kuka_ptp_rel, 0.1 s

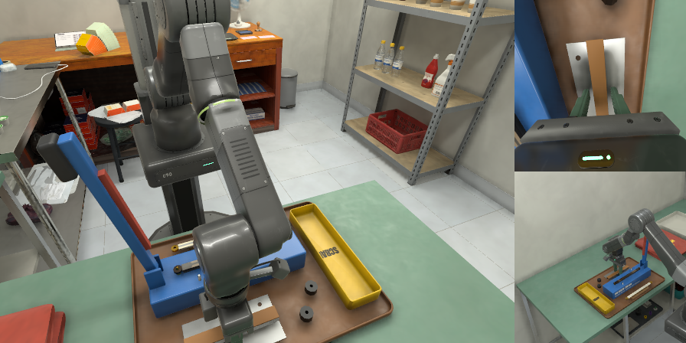R joints 0 62 67 0 51 95, 668 -62 23, 0 0 -100, 100 -9 0, 39. Torso joints 484. Base. Camera 928 -133 573, -73 35 -59, 44 90 -1

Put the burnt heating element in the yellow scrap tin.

PTP_REL {A1 -0.03, A2 -1.11, A3 0.11, A4 0.00, A5 0.99, A6 0.04}
